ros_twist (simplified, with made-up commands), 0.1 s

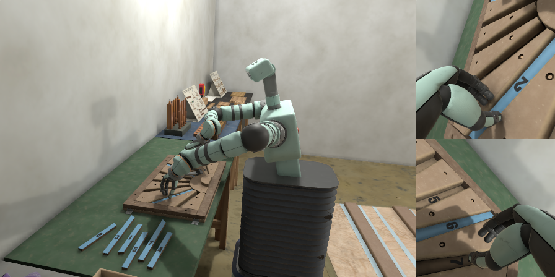R 468 117 65, 0 0 -100, 100 -3 0, 26, tips 13 20 105, 18 58 105, 3 59 105. L 484 414 35, 10 11 -99, -77 63 -1, 20, tips 12 -23 104, 18 -55 105, 3 -56 105. Base. Camera 130 1413 638, 18 -93 -32, -98 -20 4

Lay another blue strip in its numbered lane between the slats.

right_twist: {linear: {x: 0.000, y: 0.000, z: 0.000}, angular: {x: 0.00, y: 0.00, z: 0.00}}
right_gripper: {position: 0.026}
right_thumb: {thumb_x: 0.000, thumb_y: 0.000, thumb_z: 0.000}
right_index: {index_x: 0.000, index_y: 0.000, index_z: 0.000}
right_middle: {middle_x: 0.000, middle_y: 0.000, middle_z: 0.000}
left_twist: {linear: {x: 0.000, y: 0.000, z: 0.000}, angular: {x: 0.00, y: 0.00, z: 0.00}}
left_gripper: {position: 0.026}
left_thumb: {thumb_x: 0.009, thumb_y: 0.013, thumb_z: -0.001}
left_index: {index_x: 0.000, index_y: 0.000, index_z: 0.000}
left_middle: {middle_x: 0.000, middle_y: 0.000, middle_z: 0.000}
cmd_vel: {linear: {x: 0.000, y: 0.000}, angular: {z: 0.00}}
